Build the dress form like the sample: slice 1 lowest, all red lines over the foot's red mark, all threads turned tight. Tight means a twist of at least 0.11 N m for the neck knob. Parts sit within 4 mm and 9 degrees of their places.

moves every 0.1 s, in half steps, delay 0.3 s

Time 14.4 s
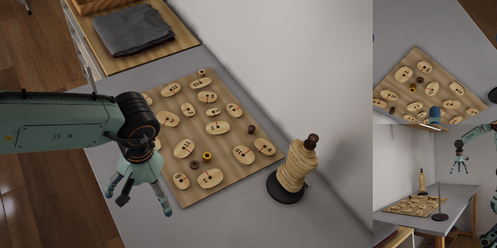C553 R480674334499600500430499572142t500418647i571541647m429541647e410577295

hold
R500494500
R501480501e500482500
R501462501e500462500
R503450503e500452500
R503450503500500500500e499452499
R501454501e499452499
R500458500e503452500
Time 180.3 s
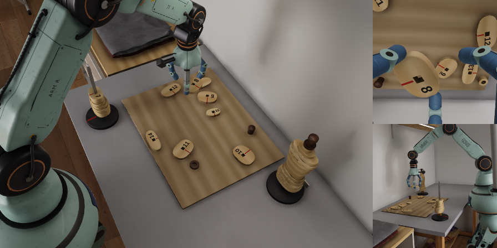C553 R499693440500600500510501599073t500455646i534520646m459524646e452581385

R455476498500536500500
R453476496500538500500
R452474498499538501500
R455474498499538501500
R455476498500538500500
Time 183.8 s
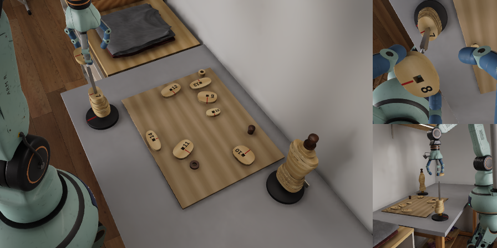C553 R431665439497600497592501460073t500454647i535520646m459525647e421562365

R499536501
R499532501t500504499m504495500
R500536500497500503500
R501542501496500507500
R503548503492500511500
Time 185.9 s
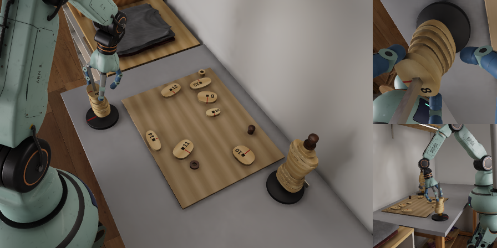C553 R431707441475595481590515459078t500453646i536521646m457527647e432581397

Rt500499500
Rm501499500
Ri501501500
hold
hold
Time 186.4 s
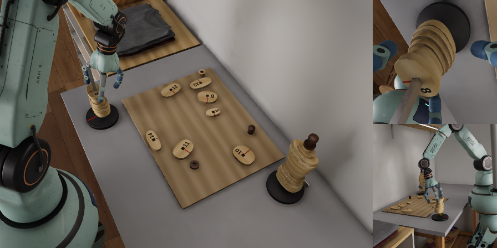C553 R431706441475595481590515459095t500444646i548527646m452528647e432581397

R500488500
R500474500
R499452499503500497500
R499428499506500494500
R497410497512500484500
R497402497518500476500
R496398496521500473500
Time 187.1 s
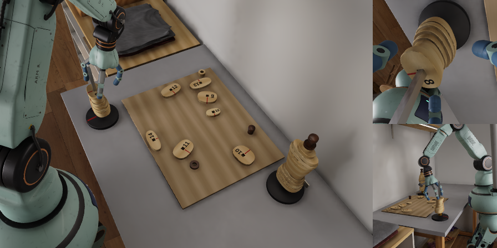C553 R431699441477596482590514459095t500444646i548528646m452528647e429576390

R497396497521500473500
R504396501515496481500
R514406503506490491500t500506500i494497500m505497500
R533448509500478497500t500501500i498499500m502499500
R548490513497468500500t500503500i496497500m504498500
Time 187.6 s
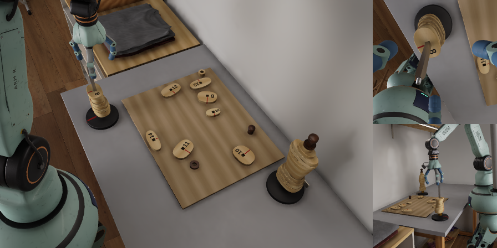C553 R431671440498600499592501461095t500444646i548528646m452528647e421562366

R555518515497462500500t500505500i495497500m504498500
R555526515500462500500t500505500
R553528512500462500500t500505500i495498500m504498500
R550530512500462500500t500505500i496498500m504497500
R550532515501462499500t500502500m503498500
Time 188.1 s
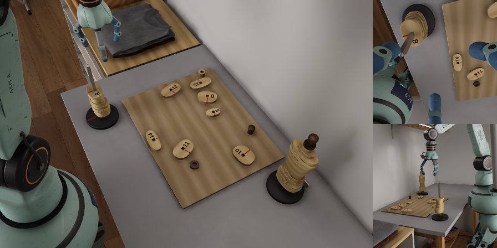C553 R442664443500600500599500486084t500450646i543525646m456525647e424563368

R550534515500462497500t500503500i496497500m504497500
R547536512499462499500i498499500m502499500
R548536511500462500500t500504500i497498500m504498499
R548538511501462499500t500500501i501501500m500500499
R547536512501462499500t500499500m499500500
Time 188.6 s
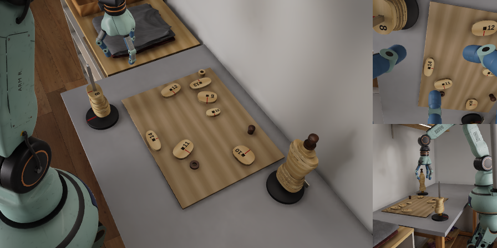C553 R457674447500600500597500525072t500456646i537521646m462522647e430568376

R547536512499462499500
R547536512499462499500
R547538512500462500500
R547538512501462499500
R547536512501464499500
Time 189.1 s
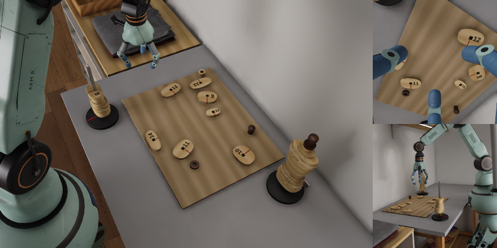C553 R469683450500600499583500555072t500456647i538522646m462522647e437574384

R547536512500462500500
R547536512500462500500
R547538512500462497500
R548538511500462497500
R547536512500464500500
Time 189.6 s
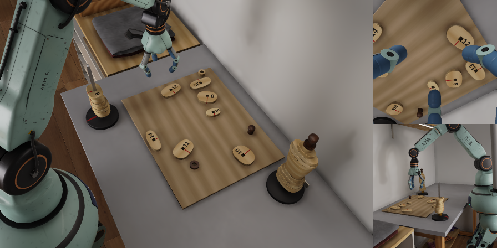C553 R482693453499600500558500581073t500455647i538522646m461522647e446582392

R547536512500464500500
R547536512501462499500
R547538512501462499500
R547536512500462500500
R547538512499462499500
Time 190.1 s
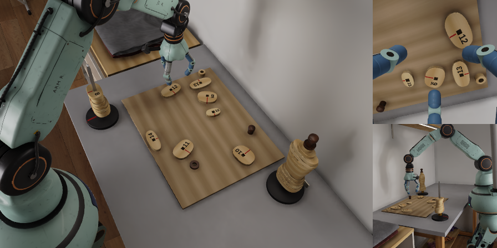C553 R495703456500600500526500597073t500455647i538522646m461522647e454593397

R547536512500464497500
R547538512501462499500
R548536511500462500500
R544532509500466500500
R535528509501472499500
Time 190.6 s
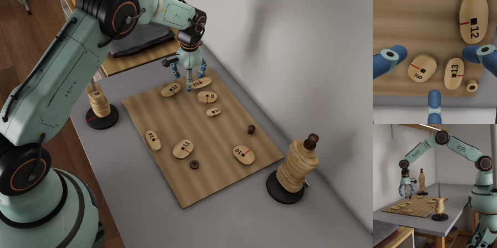C553 R508713459500600500491500600073t500455647i538522646m461522647e462606402

R523520505501482499500
R514512503500488497500
hold
hold
hold
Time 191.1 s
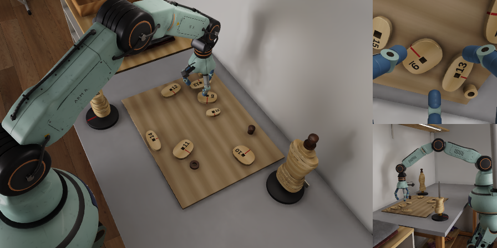C553 R517721461500600500466500594073t500455647i538522646m461522647e467616404

R500508500
R501520501500498500500
R501534501499496501500
R500544503501496501500
R499548501
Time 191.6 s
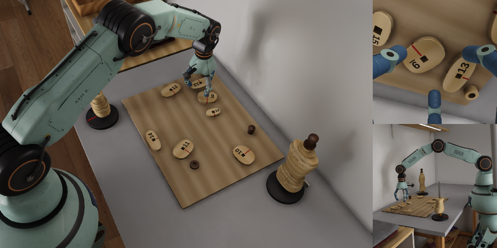C553 R518723461501600500463500593073t500455647i538522646m461522647e468617404

R500544500500498500500
R500534500
R500522500
hold
R500502500
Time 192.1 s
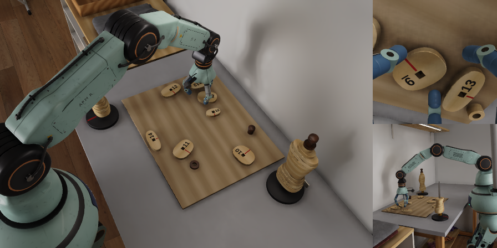C553 R518735462500600500461500592073t500455647i538522646m461522647e469625406

hold
Rt500505500i496497500m505498500
hold
Rt500505500
Rt500505500i496498500m505497500
Rt500501500i496498500m500499500
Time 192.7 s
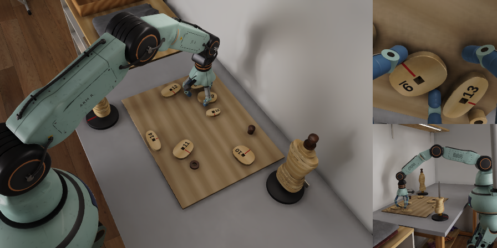C553 R518736462500600500461500592067t500459647i536521646m464521647e469625407

Rt500503499i496498499m504497499
Rt500504499i496498499m506496498
Rt500506499i496498499m507495498
hold
hold
Ri499499500m505494499
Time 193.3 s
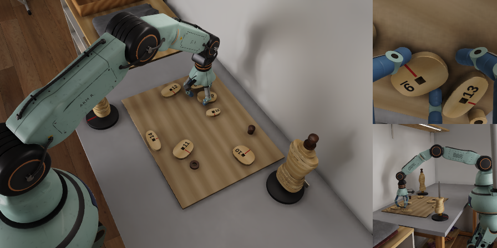C553 R518736462500600500461500592059t500461646i530517646m467521646e469625407

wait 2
R500490500
R500476500
R500454500m504493499
R497434497500502500500
R484416496500506500500
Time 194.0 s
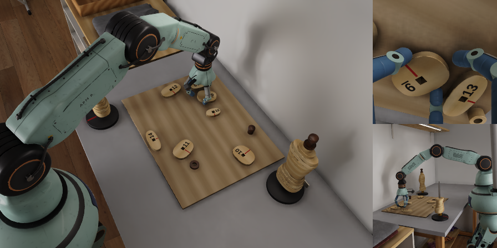C553 R518733462500600500461500592056t500462647i527516645m468521646e469624406

R469408492500510500500
R446414487499516501500
R428424483497522500500
R418436481497526500500
R413440480500528500500
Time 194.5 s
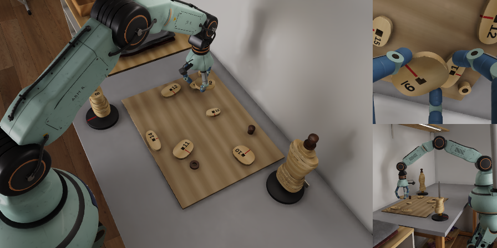C553 R511712460500600501468500595057t500462647i527516645m467520647e463605401

R413440480500528500500
R416440480499526501500
R413438480499528501500
R413440480499528501500
R413438480499528501500
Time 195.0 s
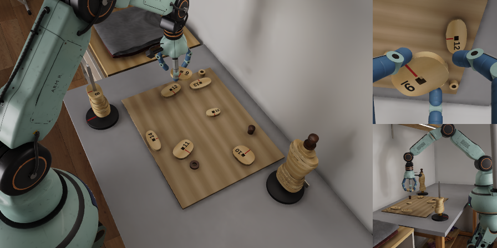C553 R488694455501600500493500600057t500462647i527516645m467520647e448585393

R413440480499528501500
R413440480499528501500
R413442480499526501500
R411444480499526501500
R411448480500528500500
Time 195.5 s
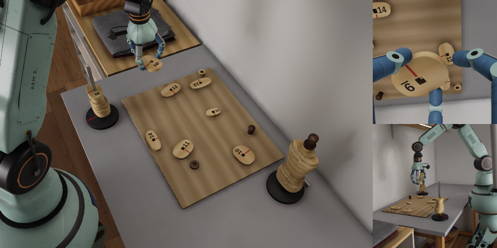C553 R464678449502600499519501598057t500462647i527516645m467520647e433571381

R406452479500528500500
R406456479499526501500
R416466480499524501500m504493499
R430474485499520501500
R452484489499514501500
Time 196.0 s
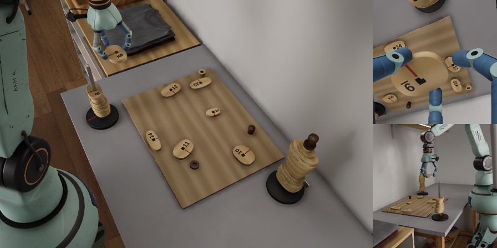C553 R439664444502600498543501590057t500462647i527516645m467520647e422563368

R472492495499508501500
R487496499
hold
R500500500
hold
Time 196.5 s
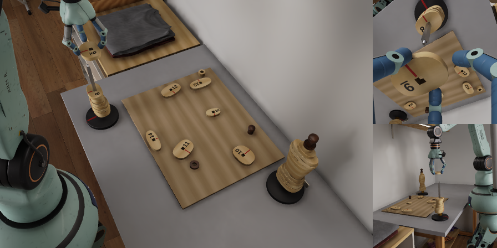C553 R428660441502600497554502584057t500462647i527516645m466520647e419561364

R500502500
R494510500t500504499m504494499
R486520500501498499500i501501500
R477536500501496499500m504495499
R473546499501496499500t500504499m503495499
R480544500501496499500i501501500
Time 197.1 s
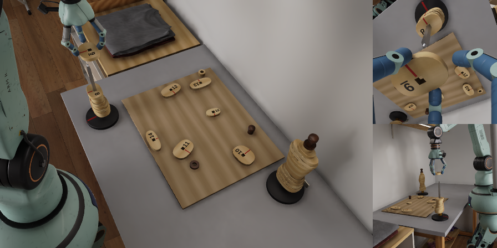C553 R426662441502600497553501585057t500461647i528516645m466520647e419561364

R490540502
R496534501t500503499
R499534499
R500534500499500499500
R500536503494500497500m504496499
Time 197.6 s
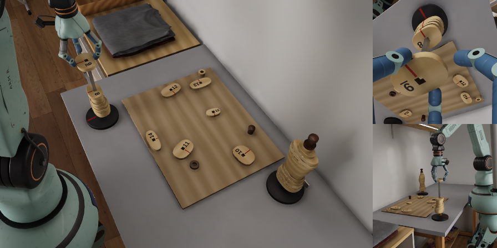C553 R422673441503600498551500586059t500461646i529517645m466520647e418563369

R499542501489500495500
R497548503484500490500
R499550504483500489500
R499550504483500489500
R497548503481500488500
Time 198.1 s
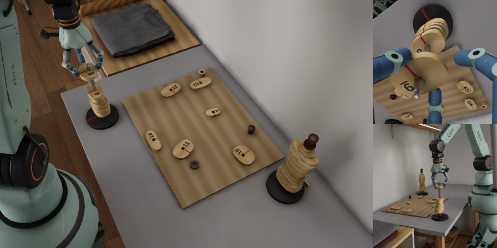C553 R422684441507599490551505586059t500461646i529517646m466520647e418567380

R497548503483500489500
R499548501487500493500
R499544501
R500534500499500499500
R500524500t500503500m503497499
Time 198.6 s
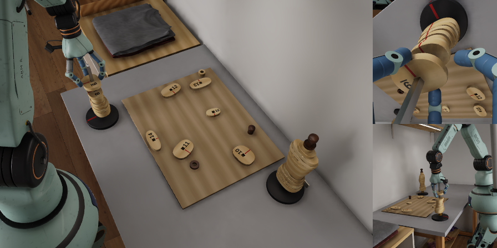C553 R422699441517595474552514584059t500461646i529517646m466520647e415577395

Rt500501500m501499500
R500502500t500499500i501501500m499500500
Rt500497500i503502500m497501500
Rt500495500i505503500m495502500
Rt500490500i511506501m491505500
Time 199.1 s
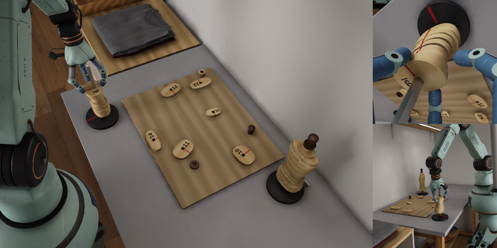C553 R422703441517595474552514584060t500460646i529517646m465520647e415580398

Rt500493500i510505501m494504500
Rt500496500i508504501
hold
hold
hold
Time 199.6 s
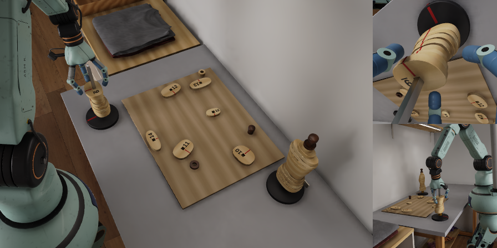C553 R422703441517595474552514584080t500451646i540523647m458524647e415580398

hold
R500490500
R500474500
R501450499506500503500
R501432499514500508500
R501414496523500514500
R503404494527500518500
